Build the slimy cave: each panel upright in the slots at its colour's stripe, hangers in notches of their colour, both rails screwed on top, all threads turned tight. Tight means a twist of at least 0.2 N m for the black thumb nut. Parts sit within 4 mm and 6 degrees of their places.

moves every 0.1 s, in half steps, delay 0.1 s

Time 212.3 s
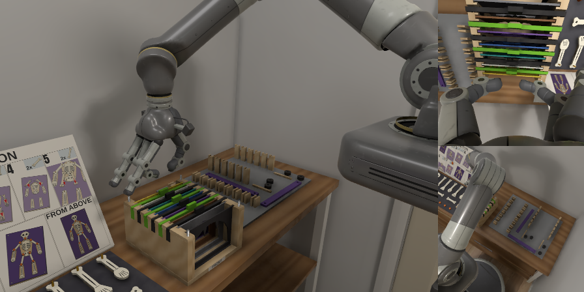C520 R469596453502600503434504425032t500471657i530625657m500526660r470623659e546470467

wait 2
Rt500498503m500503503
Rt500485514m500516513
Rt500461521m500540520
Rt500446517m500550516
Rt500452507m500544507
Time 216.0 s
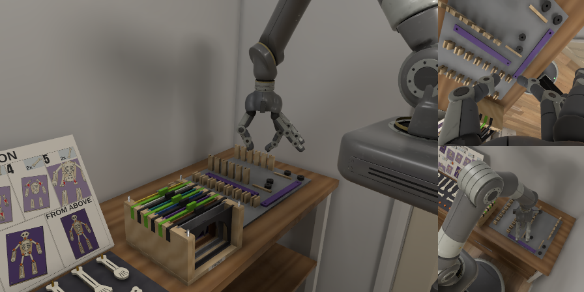C520 R541597514502600499594497466032t500467675i530624657m500523677r470620661e571449464

R537544534501566498500t500500501i500500499m500502500r500504496
R523560520500542500500t500500501i500505496m500507502r500505496
R511566510500520500500i500509492r500505496
R505562504r500505496
R500552500i500504496
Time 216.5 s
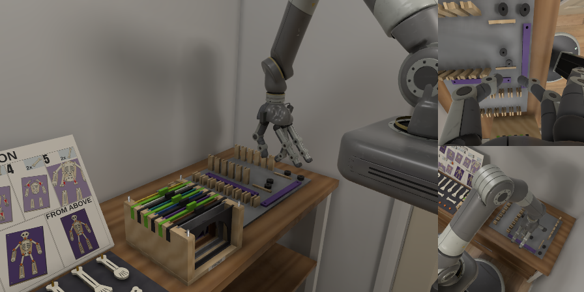C520 R549611520502600497569496428033t500471676i530623659m500526678r470623658e566460473

R499540497
R501520498i500501499
Ri500503497r500502498
R500498500
Ri500503497
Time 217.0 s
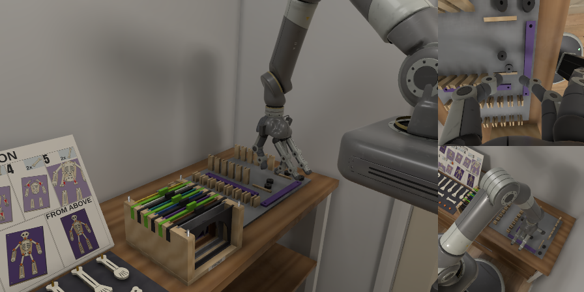C520 R549618520502600498570497428034t500471676i530623659m500527678r470623659e565463476

Rr500503497
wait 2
R498516499
R496534501
R496548501e492534525
R496552501e493538527
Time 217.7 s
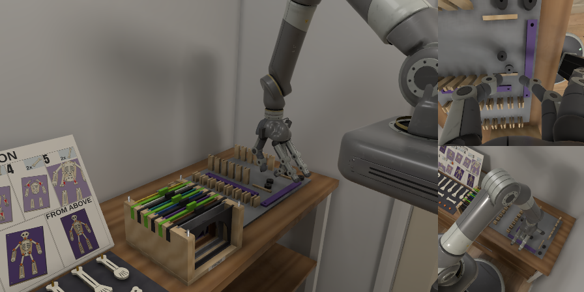C520 R548623520502600498570497428034t500471676i530622659m500527678r470623659e563468479

R500546500
R500538500
R500528500
R500520500500498500500
hold
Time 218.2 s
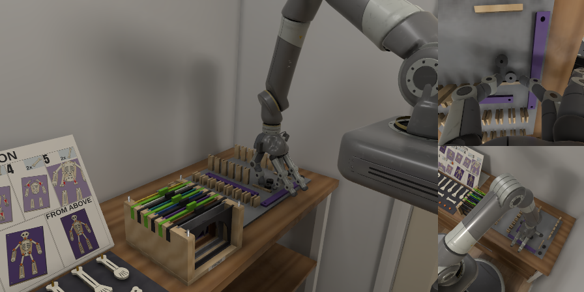C520 R548633520503600498570496429033t500471676i530622659m500527678r470623659e561475483

hold
Rt500504500i500502498m500495499r500502498
Rm500494499
Rt500504500m500494500
Rt500505500i500503497m500496500
